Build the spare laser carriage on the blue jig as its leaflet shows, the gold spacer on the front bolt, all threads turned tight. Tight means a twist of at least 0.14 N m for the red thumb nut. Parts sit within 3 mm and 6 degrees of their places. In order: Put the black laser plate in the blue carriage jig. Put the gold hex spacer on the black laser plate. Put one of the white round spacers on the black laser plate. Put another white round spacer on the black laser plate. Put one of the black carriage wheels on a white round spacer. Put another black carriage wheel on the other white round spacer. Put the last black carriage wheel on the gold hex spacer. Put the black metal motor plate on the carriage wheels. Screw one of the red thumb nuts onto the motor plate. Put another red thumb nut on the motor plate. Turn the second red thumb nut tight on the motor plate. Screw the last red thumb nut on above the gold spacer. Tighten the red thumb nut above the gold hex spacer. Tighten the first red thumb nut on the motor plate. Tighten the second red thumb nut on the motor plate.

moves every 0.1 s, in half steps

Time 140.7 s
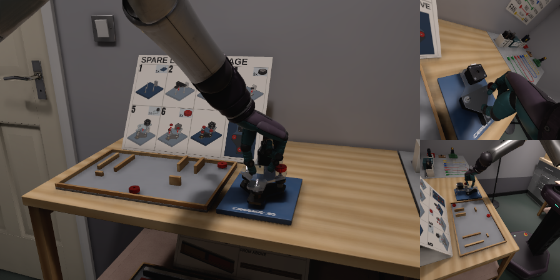C519 R524577427500600500596500527015t516524624i516564624m506545563r490543557l478542552e473480344

R499500516i500508502
R500500514i500509502
R504500512i499509501
R509500511i499509501
R512500511
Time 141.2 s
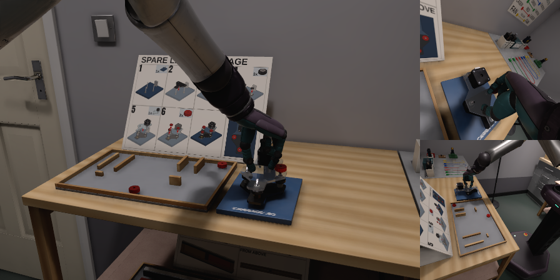C519 R524577430500600500596500527017t516524624i516568625m506545563r490543557l478542552e473481346

R514500507
R514500500
R515498496i499506500
R517498492
R517498490
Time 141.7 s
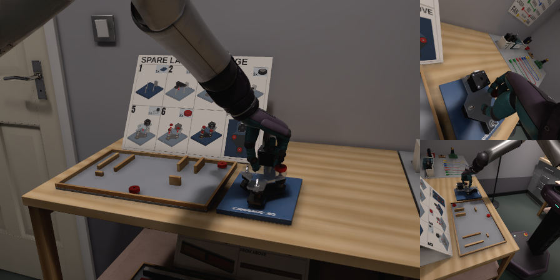C519 R527577431499600500596500528019t516524624i516571626m506545563r490543557l478542552e474483347

R516498484i498504500
R515498481i498503500
R515498479i498502500
R514498476i498500500
R509498472i498497500
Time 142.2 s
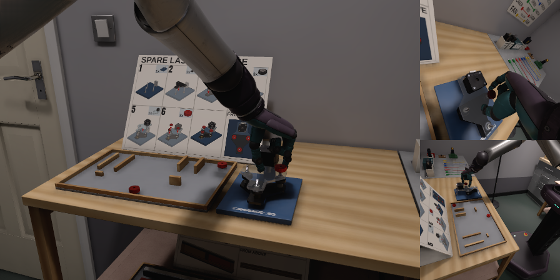C519 R529577429500600501596500528023t516524624i516579626m506545563r490543557l478542552e474483346

R504500473i498492499
R499500477i499489499
R496500481i500487499
R492500483i501486498
R490500486i502486498
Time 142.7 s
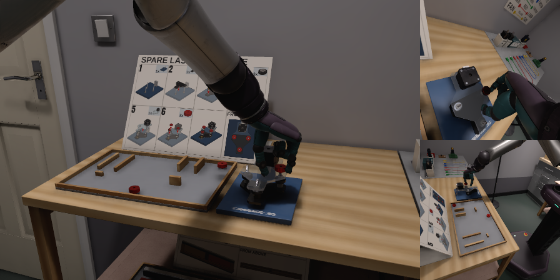C519 R530577425500600500596500527021t516524624i514574626m506545563r490543557l478542552e474482343

R486500488i502486498
R484498489i502488498
R482498495i502490498
R481498499
R482498502i501497499
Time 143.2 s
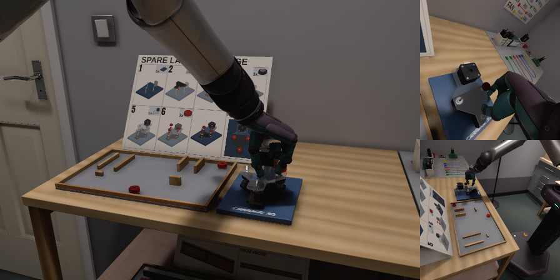C519 R528577424500600500596500527014t516524624i516561624m506545563r490543557l478542552e473480342

R483500503i501501500
R485500507i500503501
R487498508i500504501
R489498512i500505502
R489498512i500506501
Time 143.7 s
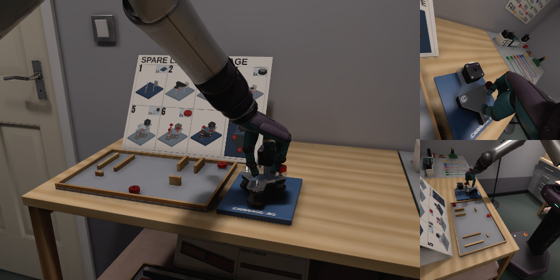C519 R525577425500600500596500527015t516524624i516563625m506545563r490543557l478542552e473480343

R491500516i500506501
R494500515i500507501
R496500517i500508502
R499500516i500509502
R501500516i499509502
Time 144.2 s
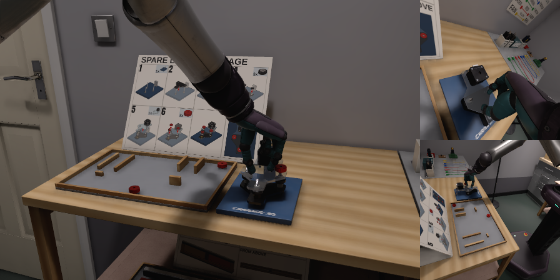C519 R524577428500600500596500527016t516524624i516566625m506545563r490543557l478542552e473480345

R505500513i499509501
R508500510i499509501
R510500510i499509500
R513500506
R515500503
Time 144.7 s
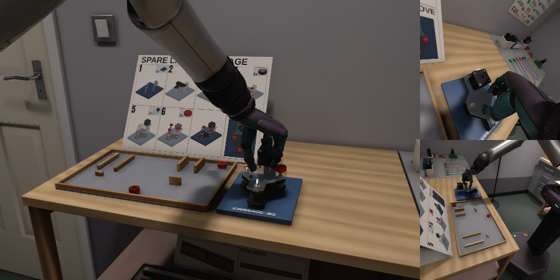C519 R525577431500600500596500527019t516524624i516571625m506545563r490543557l478542552e473482347

R517500497
R517498492
R517498490
R515498486i499503501
R515498481i499502501
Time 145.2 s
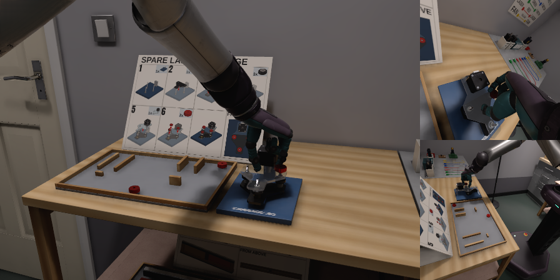C519 R527577431499600501596500528020t516524624i516573626m506545563r490543557l478542552e474483347

R515498479
R514500476i498500500
R511500474i498497499
R507500473i498493499e505502486
R500500476498502499500i498490499e503500485
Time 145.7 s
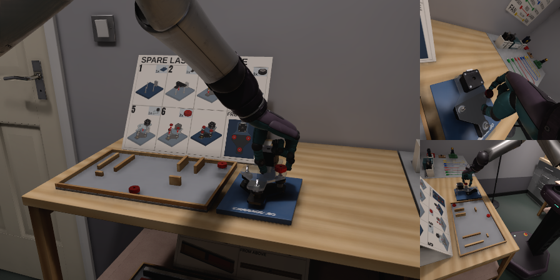C519 R530577428500600501596500528023t516524624i515579626m506545563r490543557l478542552e474483345

R496500478i499487498
R494500481i500486498
R490500486i502486498
R486500488i502487498
R484500489i502488498
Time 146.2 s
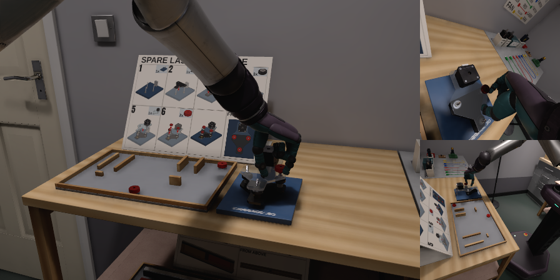C519 R530577424500600500596500526018t516524624i514569625m506545563r490543557l478542552e474482342

R483498493i502490498
R482498498
R482498502i501496499
R481500504i501500500
R484500506i500502501
